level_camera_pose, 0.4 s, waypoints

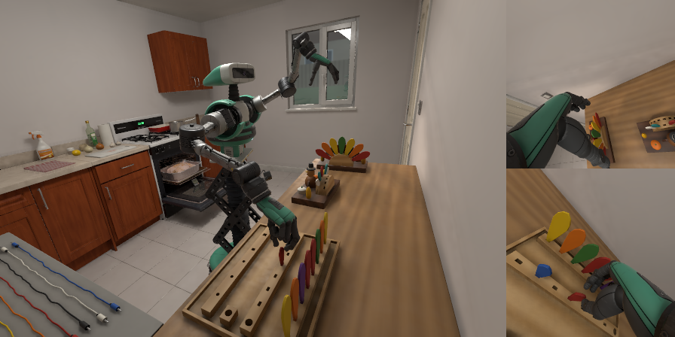R 47 421 552, -8 99 -15, 88 0 -47, 18, tips 15 30 125, 24 62 126, 6 64 125, -10 40 66, -21 39 60. L 340 8 1213, 0 100 0, -97 0 24, 96, tips 15 12 123, 21 -106 124, 4 -106 125, -13 -107 122, -28 -104 102. Base. Camera 1402, -3 33 94, 100 8 0
R512605388492599485588500453018t500500500i500500500m500500500r500500500l500500500 L585502553500600500403500524096t500500500i500500500m500500500r500500500l500500500 B500500500

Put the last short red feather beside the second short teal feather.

R512611388492599485588500452001t500509500i500489500m500492500 B500499500
